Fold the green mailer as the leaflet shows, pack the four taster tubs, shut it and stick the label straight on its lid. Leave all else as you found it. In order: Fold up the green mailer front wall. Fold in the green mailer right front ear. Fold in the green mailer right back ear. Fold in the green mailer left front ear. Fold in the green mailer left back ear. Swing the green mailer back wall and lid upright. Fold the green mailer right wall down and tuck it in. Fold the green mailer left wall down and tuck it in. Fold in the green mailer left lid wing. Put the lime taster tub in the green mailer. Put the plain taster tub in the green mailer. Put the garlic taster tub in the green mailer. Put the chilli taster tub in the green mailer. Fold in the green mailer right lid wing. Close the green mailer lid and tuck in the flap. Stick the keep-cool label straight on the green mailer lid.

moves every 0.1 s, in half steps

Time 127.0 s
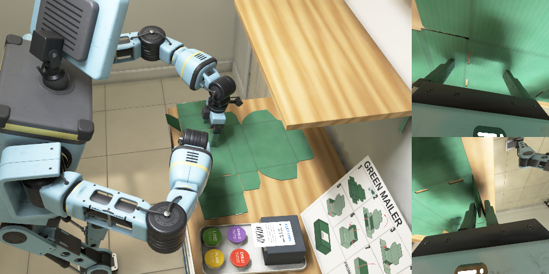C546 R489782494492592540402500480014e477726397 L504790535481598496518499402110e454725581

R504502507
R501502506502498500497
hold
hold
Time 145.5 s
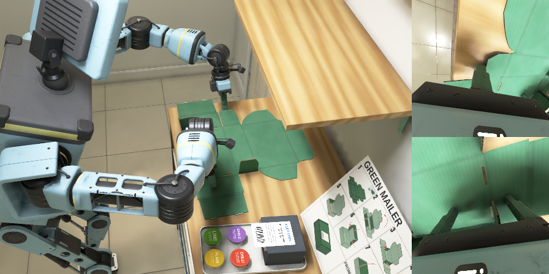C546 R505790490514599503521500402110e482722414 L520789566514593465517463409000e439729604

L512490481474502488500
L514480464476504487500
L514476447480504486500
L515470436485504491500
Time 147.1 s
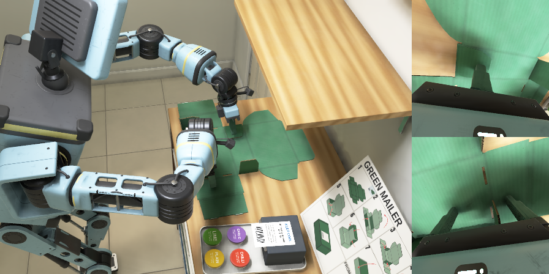C546 R505790490515599503520500402110e482722414 L527788534519596478517475405000e452726585

hold
hold
R500534500 L503480512502500501500
R500536500 L504442524507498502514
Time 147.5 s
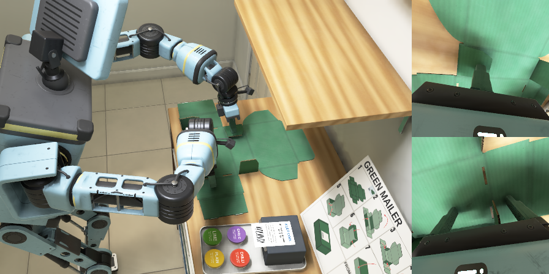C546 R505790490514599503520500402110e482722414 L527785535518597482517478404000e452724584

L506416533514498507500
L507422537520498514535
L515452546524498521500
L519488551523498525500
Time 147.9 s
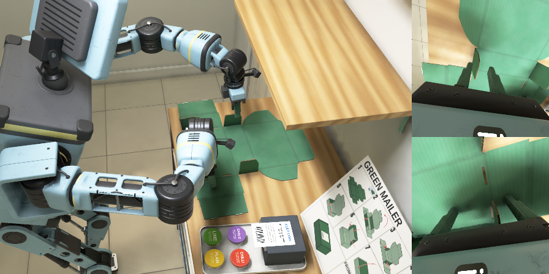C546 R505790490515599503520500402110e482722414 L528771544507600497520495402035e454715579

L515526535513498517500
L508550517
L504562507
L505558503
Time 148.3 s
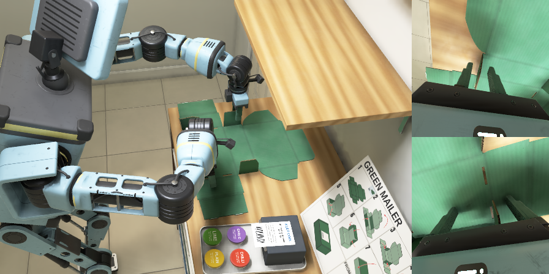C546 R505790490514599503520500402110e482722414 L529779548502600500521499402035e457719573

L504538501
hold
hold
L504504501500500500495
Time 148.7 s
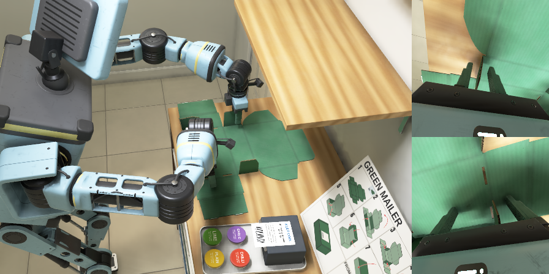C546 R505790490514599503520500402110e482722414 L529783548502600500521499402035e457721573

hold
L504504501500500502495
hold
L504502499500500500495
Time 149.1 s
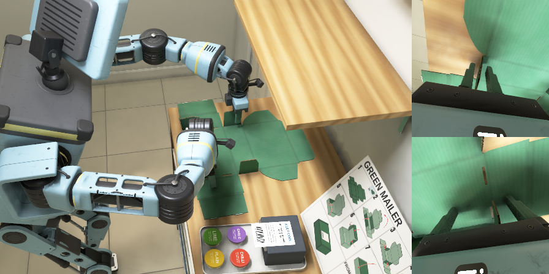C546 R505790490514599503520500402110e482722414 L530783548502600500521500402025e457722572

hold
L505504503500500500495
hold
L504504501500500500495
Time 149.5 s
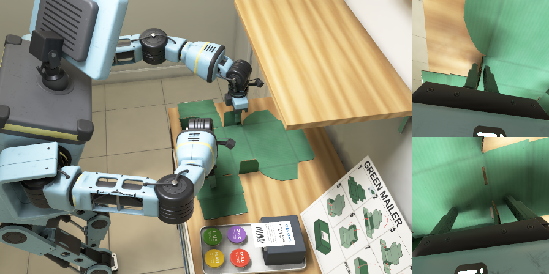C546 R505790490514599503520500402110e482722414 L530784548502600500521500402015e457722572

hold
L502502501500500500497
hold
L504504501500500502497
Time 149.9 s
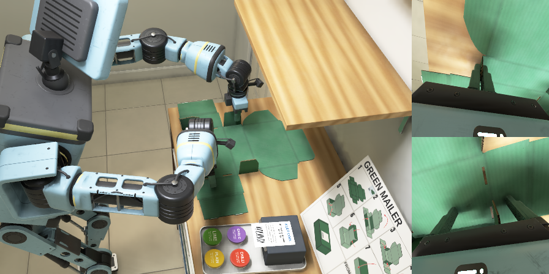C546 R505790490514599503520500402110e482722414 L530783547502600500521500402003e457721573

hold
hold
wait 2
L503504503500500500504
hold
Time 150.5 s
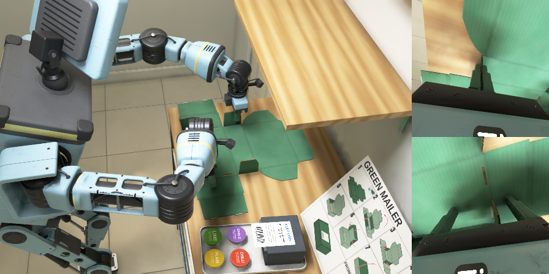C546 R505790490514599503520500402110e482722414 L530783547502600500521499402003e457721573

hold
hold
hold
L496492501501500496500
L485482499502500491500
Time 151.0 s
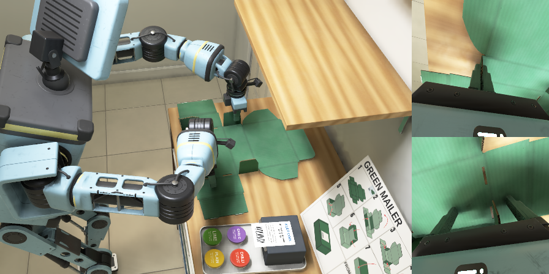C546 R505790490514599503521500402110e482722414 L529783547506600501521500402003e456721575

L478476495502500491500
L474476494502500491500e483466539
L473480490502502491500e481472538
L470482489501502489504e481480538
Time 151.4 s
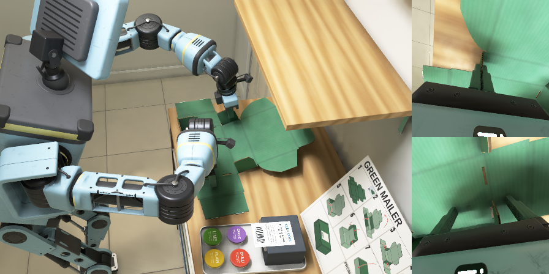C546 R505790490514599504522501403110e482722414 L523779547515599504522501402003e452715585

L466488488500502492500e480484536
L466490486500502492500e481484532
L465496484500504492500
L465500484500504492500
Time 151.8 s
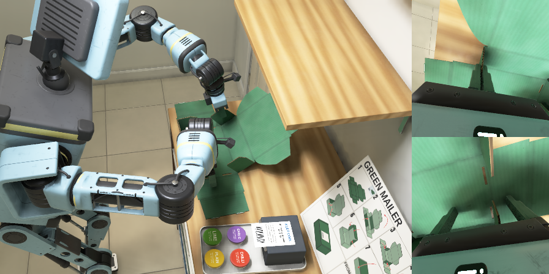C546 R505790490514599503523500403110e482722414 L516777546525597506522501402003e448712592

L465506484500504492500
L467512483498504492504
L467518483498504492500
L468524485500504492500
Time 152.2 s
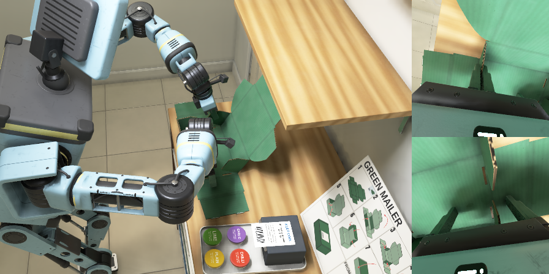C546 R505790490514599503523500403110e482722414 L509778544534594508522500402003e444711597

L471528484500504492500
L474530486499504494500
L484524487498504499500
hold
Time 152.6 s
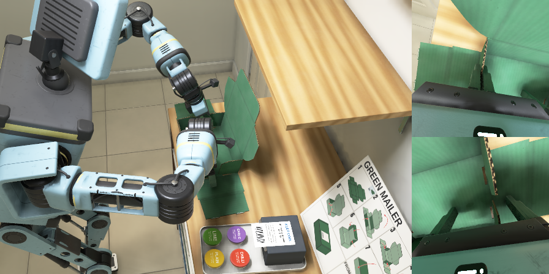C546 R505790490514599503523500403110e482722414 L505781543540591509522500402004e443712600

hold
hold
L500510494499502502490
L499510494
L499514494500504494500
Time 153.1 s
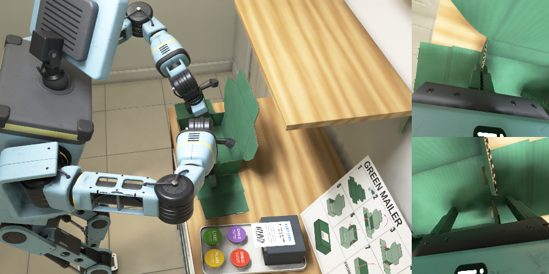C546 R505790490514599503523500403110e482722414 L505781543540591509522500403003e443712600

L497516495502504485500
L497516497503502481500
R503528495499504502496 L497514497503502481500
R503490497 L499512496503502489500e500502500
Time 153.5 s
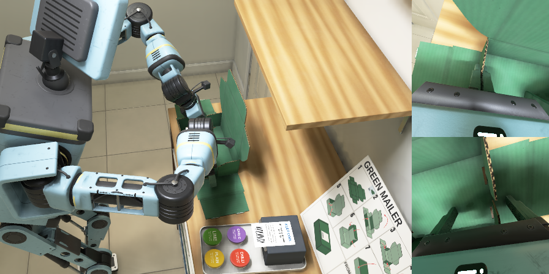C546 R505790490514599503523500403110e482722414 L504783543552585512523500403003e442715601

R503446497500504500492
R506406499501500498500 L501506498
R504400493502498500482
R511416479504498501500e491454473
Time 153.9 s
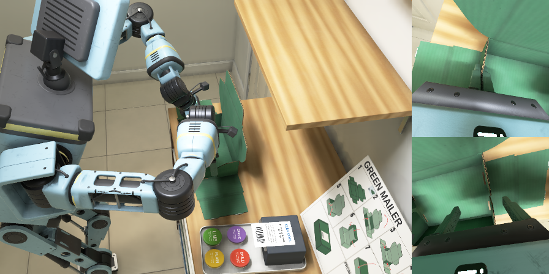C546 R506777490514599503523500403095e481714412 L504783543555583512522500402002e442714601

R523436459509498502466
R536458439515498502500 L500506500500500500500
R545476423519498503460
R547484414521496503469 L500504500494500500500
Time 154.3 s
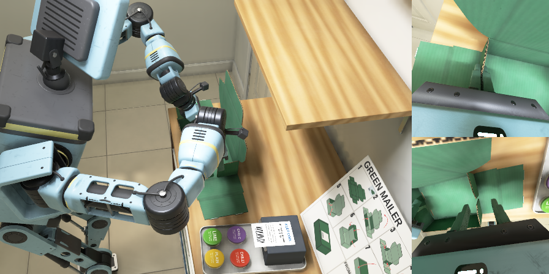C546 R513763477512598514524511404041e477711397 L504783543555583512522500402002e442714601

R548486412521496503460 L499502502487500499500
R546490412521498503500 L499500504485500498500
R541496409519498501500 L500498506485500498500
R535506409517498502500 L499498504484500496500
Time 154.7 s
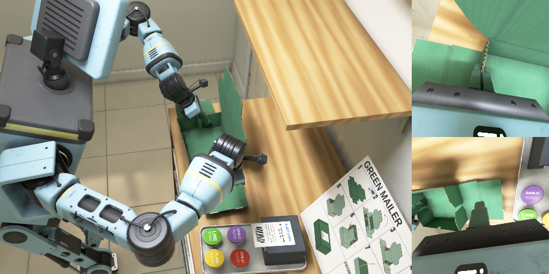C546 R523760457510595530526527407000e469716380 L504783544556583504522490403002e438715606

R526518415513498503500e465516449 L499498502484500496500
R517538442511498503500 L499498504486500495500
R508556473511498503500 L501496506486500495500
R499566502511498503500
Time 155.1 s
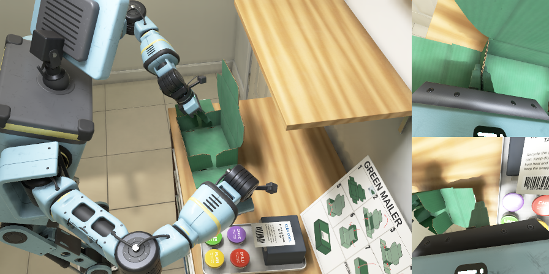C546 R526768444507592540527536411000e464721372 L503782544558581495521479404002e434717610

R495564522511498501500 L500500500496500499500
R491552539513498503500
R488536550513498503500
R490518544509498502500 L501504498506500500500
